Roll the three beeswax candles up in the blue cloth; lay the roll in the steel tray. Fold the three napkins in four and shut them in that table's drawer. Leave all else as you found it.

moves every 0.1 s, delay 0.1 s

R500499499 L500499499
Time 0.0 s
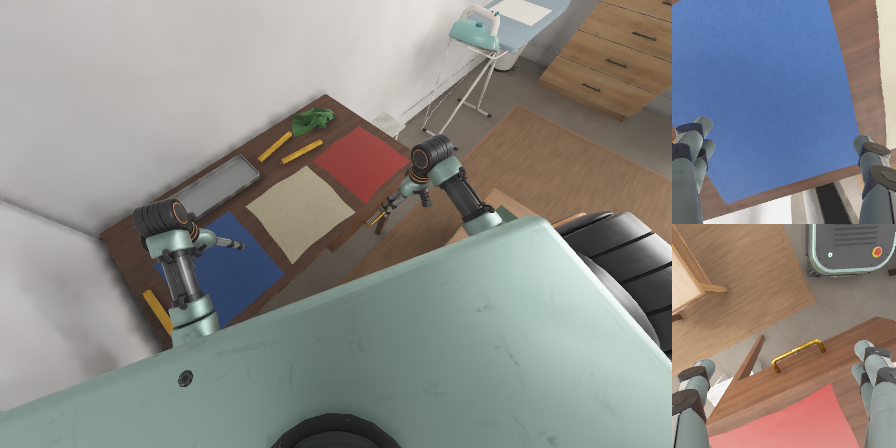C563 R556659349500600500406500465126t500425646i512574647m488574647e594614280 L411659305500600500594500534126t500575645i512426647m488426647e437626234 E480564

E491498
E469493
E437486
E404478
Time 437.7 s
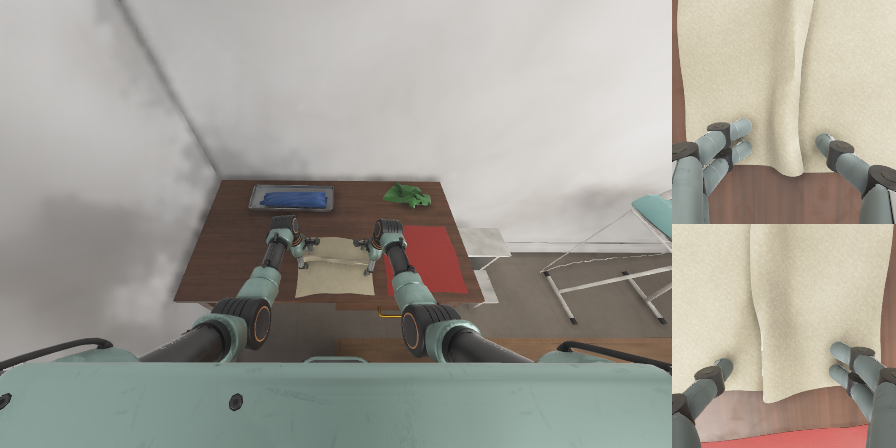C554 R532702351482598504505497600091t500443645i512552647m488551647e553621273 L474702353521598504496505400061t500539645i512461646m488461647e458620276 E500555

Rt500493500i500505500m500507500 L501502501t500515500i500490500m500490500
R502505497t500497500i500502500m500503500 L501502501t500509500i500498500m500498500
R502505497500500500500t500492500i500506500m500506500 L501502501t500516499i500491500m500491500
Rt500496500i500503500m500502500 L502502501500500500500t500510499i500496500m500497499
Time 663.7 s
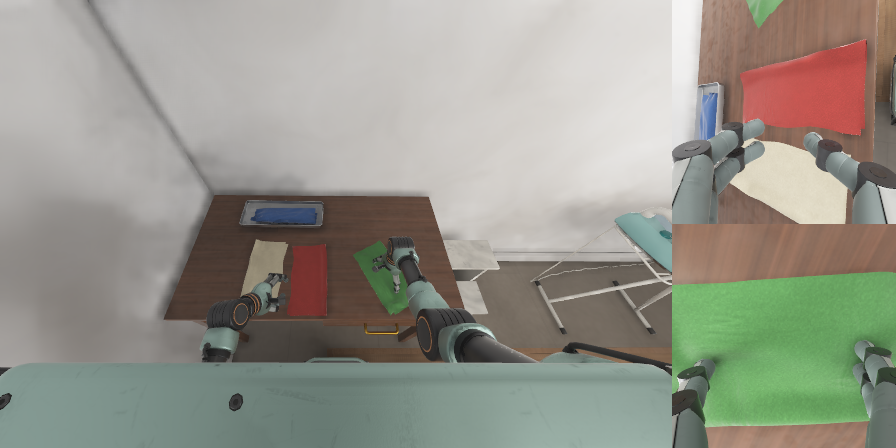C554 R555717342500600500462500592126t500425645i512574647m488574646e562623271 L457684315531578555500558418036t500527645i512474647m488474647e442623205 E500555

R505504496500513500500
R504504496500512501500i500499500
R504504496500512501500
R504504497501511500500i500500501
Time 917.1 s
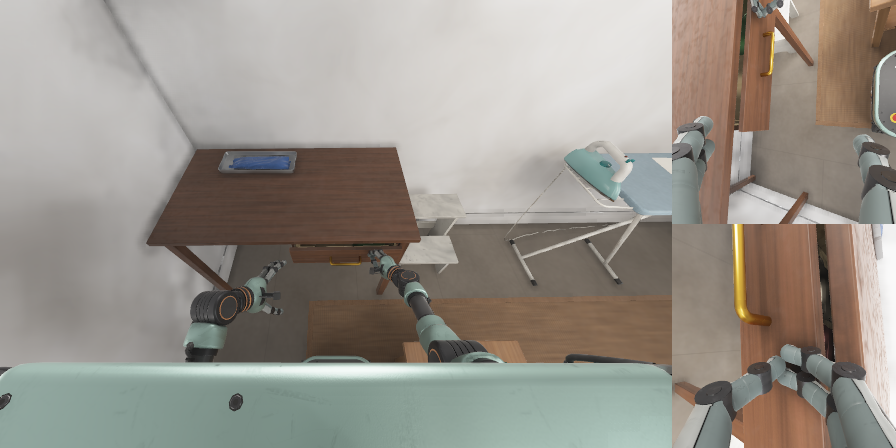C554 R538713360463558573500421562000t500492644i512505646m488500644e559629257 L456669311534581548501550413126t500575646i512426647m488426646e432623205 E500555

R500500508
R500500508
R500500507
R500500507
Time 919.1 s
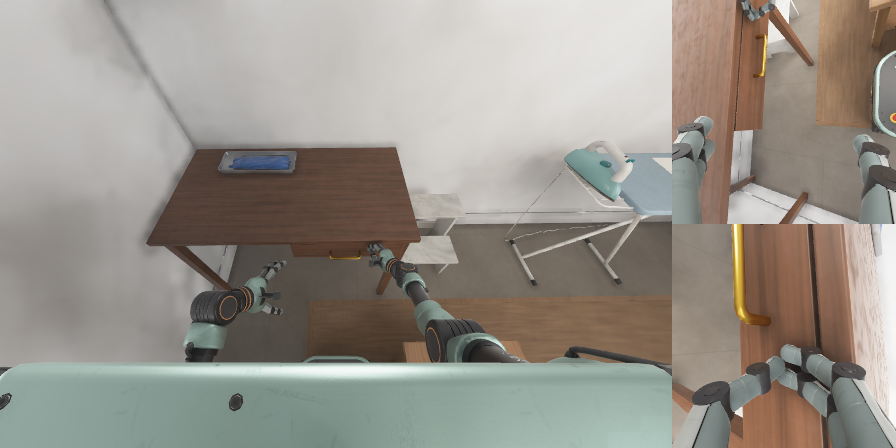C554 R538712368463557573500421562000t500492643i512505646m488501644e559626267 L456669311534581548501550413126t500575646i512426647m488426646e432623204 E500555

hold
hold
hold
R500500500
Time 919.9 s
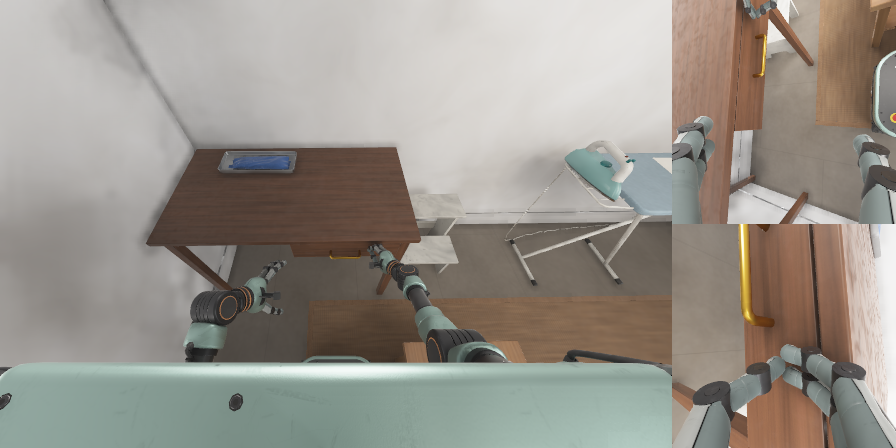C554 R538711363463557573500421562000t500494643i512505646m488506646e559628259 L456669311534581547501550413126t500575646i512426647m488426646e432623204 E500555

R501499482t500513494i500491496m500489495
R501498484499500500500t500501499i500500499m500500499
R501497486498500500500t500480503i500517502m500519502
R501495486497500500500t500473503i500522502m500524502
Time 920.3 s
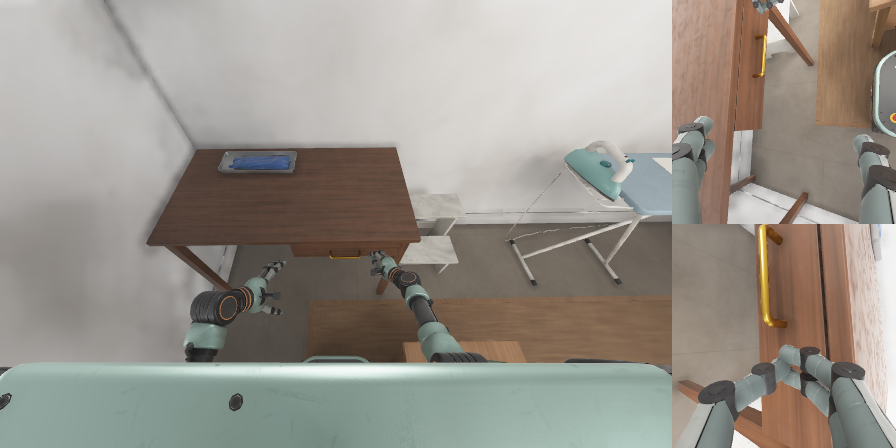C554 R538710356463559572499422563000t500493643i512507645m488507645e560630249 L456669311534581547501550413126t500575646i512426647m488426646e432623204 E500555

R501493486497500500500t500470502i500526501m500528501
R501492486497499500500i500518500m500518500
R501492486497499500500t500491500
R502491487497500500500
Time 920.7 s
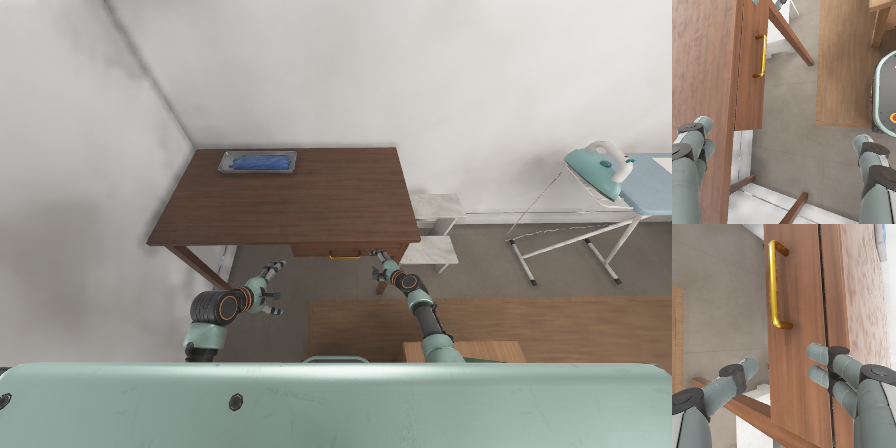C554 R539706349463563568499426567051t500464645i512532646m488534647e560631241 L456669311534581547501550413126t500575646i512426647m488426646e432623204 E500555

R502490487497500500500m500501500
R501490487498500500500t500501500
R501490487498500500500
R501490487497500500500m500499500
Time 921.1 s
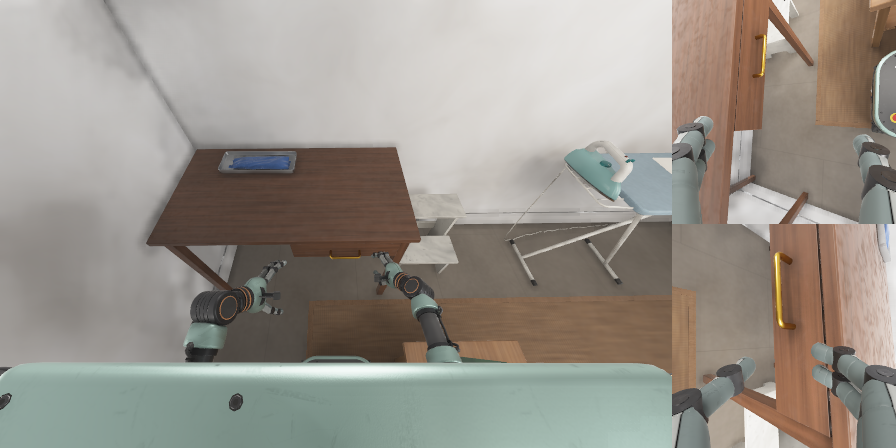C554 R539701344463565566499429570052t500465645i512533646m488534647e561631233 L456669311534581547501550413126t500575646i512426647m488426646e432623204 E500555

R501490487t500496500i500505500m500504500
R501490487498500500500t500487500i500513500m500513500
R501490487497500500500t500479500i500521500m500521500
R501489487496500500500t500475500i500526500m500526500
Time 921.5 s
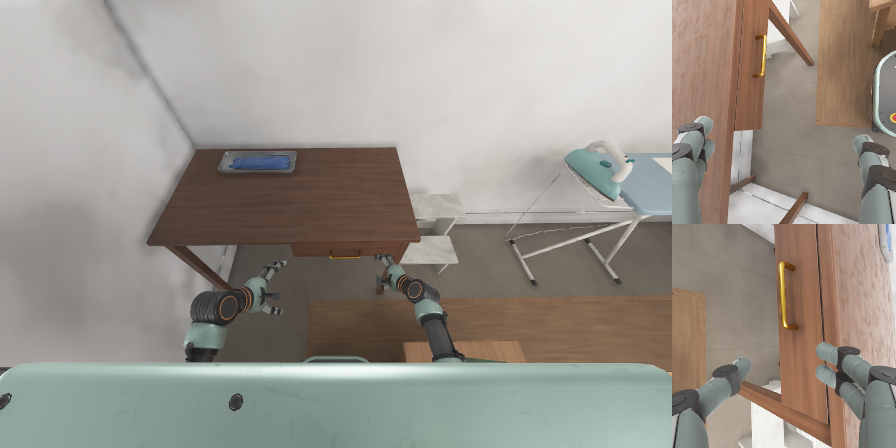C554 R540696338464569563499432574082t500450646i512549647m488549647e561630227 L456669311534581547501550413126t500575646i512426647m488426646e432623204 E500555

R501488487496500500500t500472500i500527500m500524500
R500488487497500500500t500481500i500520499m500520499
R500488487497500500500i500512499m500512499
R501488486497500500500t500495499
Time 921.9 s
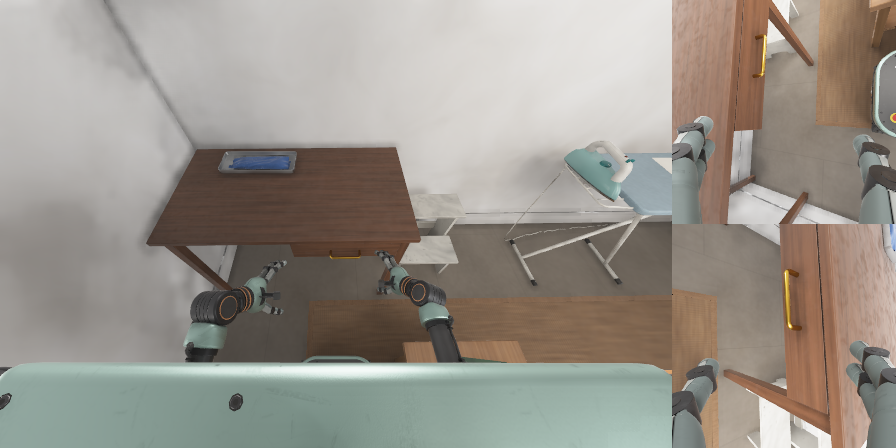C554 R540691333464572560499436577126t500427646i512572646m488572647e561629222 L456669311534581547501550413126t500575646i512426647m488426646e432623204 E500555

R501488487497500500500t500498500m500502500
R501488487497500500500
R501488488497500500500
R501489488497500500500
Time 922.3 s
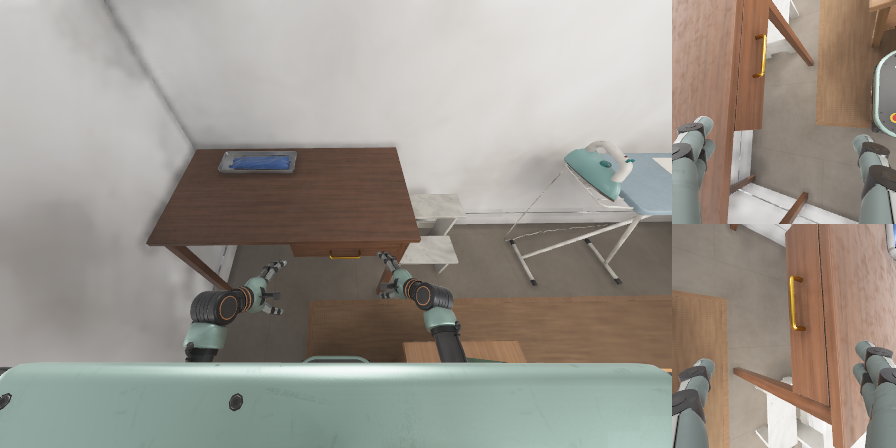C554 R541684327464575556499440580126t500425646i512574646m488574647e562628217 L456669311534581548501550413126t500575646i512426647m488426646e432623204 E500555

R500489488497500500500
R500489489498500500500
R501490490498500499500
R501491490498500499500
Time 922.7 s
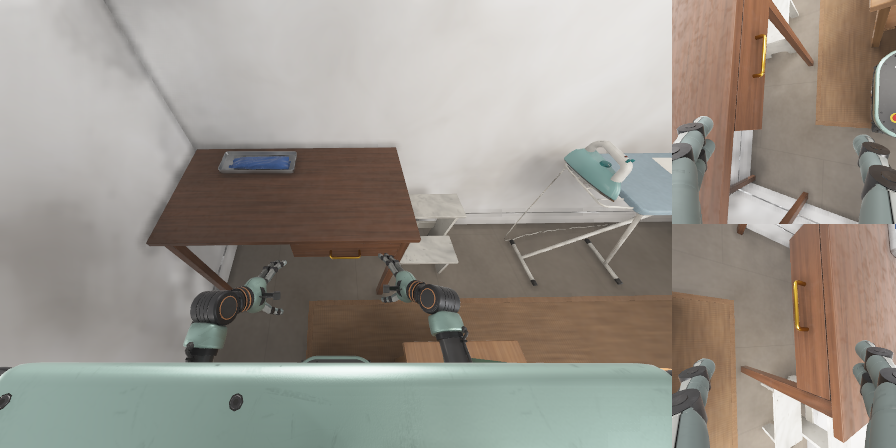C554 R541680322465577553498443582126t500425646i512574646m488574647e563626213 L456669311534581548501550413126t500575646i512426647m488426646e432623205 E500555

R500491491498500500500
R500493492498500500500
R501495493
R501498496499500500500
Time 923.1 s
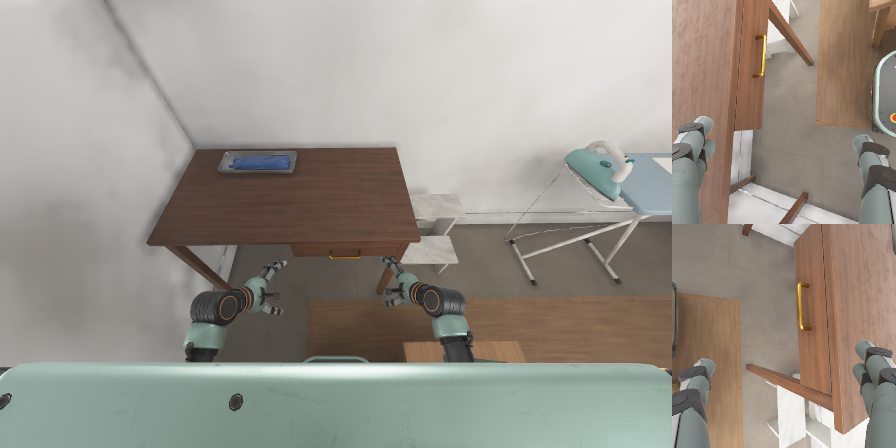C554 R541676319465579551498445583126t500425646i512574646m488574647e563625210 L456669311534581548501550413126t500575646i512426647m488426646e432623205 E500555

hold
hold
hold
hold
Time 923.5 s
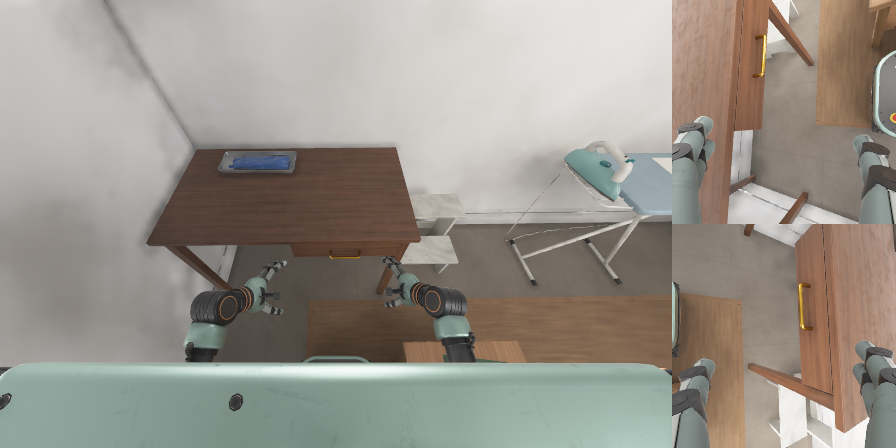C554 R541676319465579551498445584126t500425646i512574646m488574647e563625210 L456669311534581548501550413126t500575646i512426647m488426646e432623204 E500555

hold
hold
hold
hold
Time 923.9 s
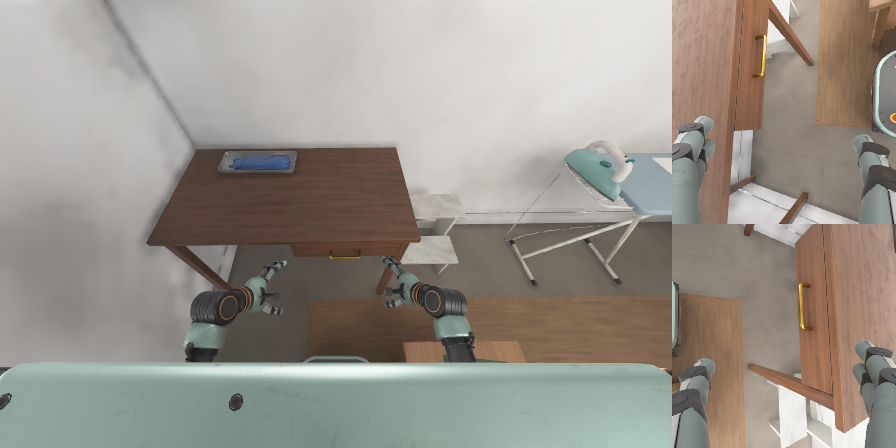C554 R541676319465579551498445584126t500425646i512574646m488574647e563625210 L456669311534581548501550413126t500575646i512426647m488426646e432623205 E500555

hold
hold
hold
hold
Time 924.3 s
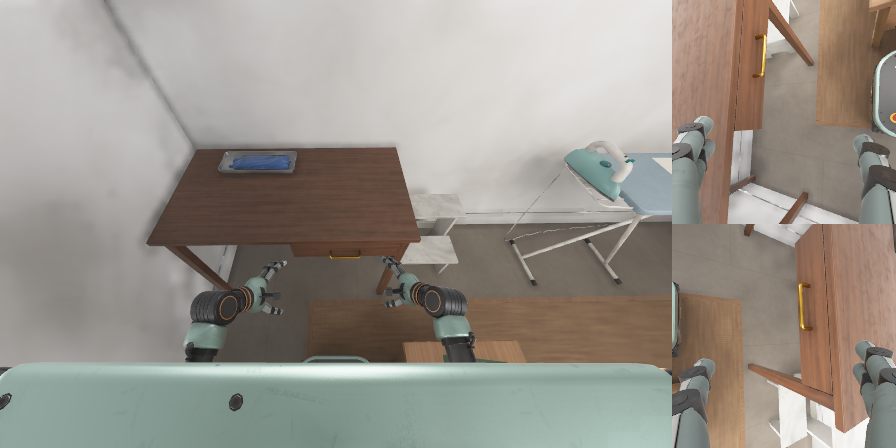C554 R541676319465579551498445584126t500425646i512574646m488574647e563625210 L456669311534581548501550413126t500575646i512426647m488426646e432623204 E500555

done
